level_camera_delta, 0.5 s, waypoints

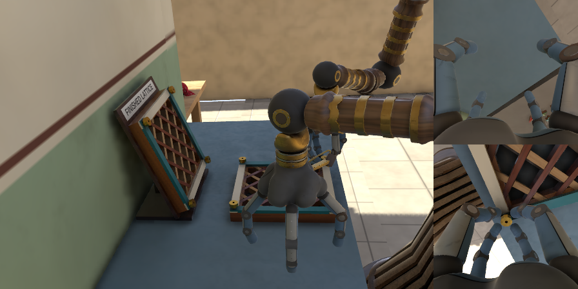R 305 650 1239, 1 100 0, -30 0 95, 34, tips 0 -26 178, 26 0 178, 0 28 178, -27 0 178. L 110 553 703, 0 100 0, 98 0 -18, 153, tips 0 90 179, 84 0 179, 0 -83 179, -82 0 179. Base. Camera 713, -4 42 91, 100 9 0

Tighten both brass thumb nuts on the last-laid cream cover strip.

R472479505499408500505t500497501i504500500m500502501r496500500 L467514583500445500462t500482500i477500500m500523500r523500500 B500500500
